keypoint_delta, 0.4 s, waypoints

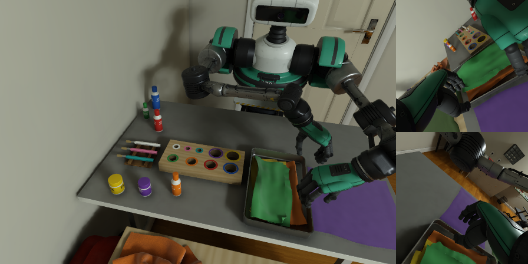R 355 527 571, -1 100 0, 98 1 -22, 37, tips 15 21 124, 22 73 126, 4 73 125, -13 73 121, -28 76 109. L 315 525 403, 1 100 0, 97 -1 -23, 37, tips 15 -21 124, 21 -73 125, 4 -73 125, -13 -73 121, -28 -76 109. Base. Camera 630, 1 61 79, 100 -1 0

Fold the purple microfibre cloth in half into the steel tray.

R623533474488499508515499492t500492500i500507500m500507500r500507500l500507500 L616534468510502497485500512t500507500i500493500m500493501r500493500l500493500 B500500500
